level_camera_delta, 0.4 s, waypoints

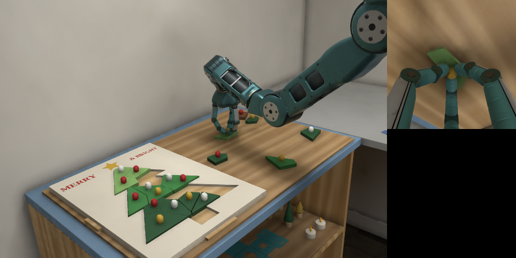R 86 530 1242, 0 100 0, -46 0 -89, 10, tips 0 -14 152, 12 7 152, -11 7 152. Base. Camera 566, -2 39 92, 100 6 0

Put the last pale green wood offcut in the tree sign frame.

R490462499503517506490t500512494i485490491m515491491 B500500500
